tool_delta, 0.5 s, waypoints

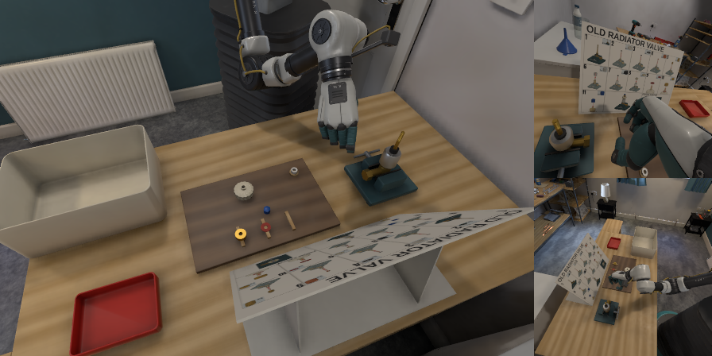R 179 426 426, 30 95 -8, -18 -2 -98, 16, tips 17 25 107, 17 68 108, 6 44 74, -10 40 66, -21 39 60. Base. Camera 584, -1 79 61, 100 1 0

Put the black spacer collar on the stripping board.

R601469506512505460499t500501500i500500500m500500501r500500499l500501500 B500500500
